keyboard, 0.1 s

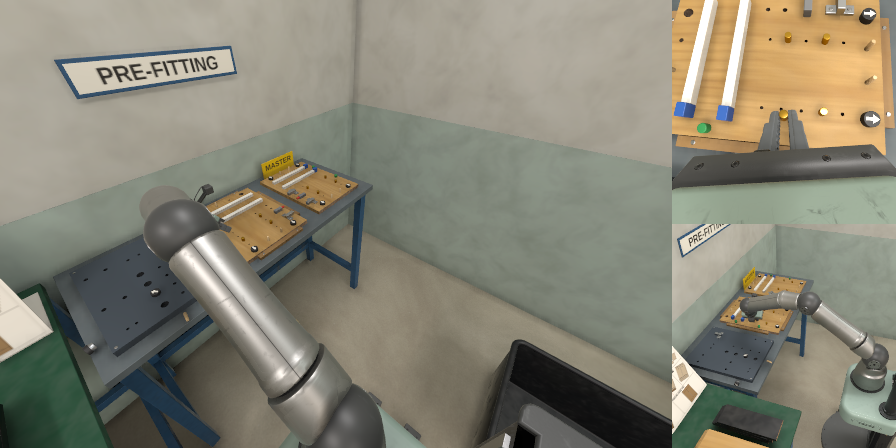R -384 569 672, 29 81 51, 87 0 -49, 10. Base. Camera 609, 0 63 77, 100 0 0

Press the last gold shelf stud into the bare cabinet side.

> d1 f4 w4 i2 l1 x10
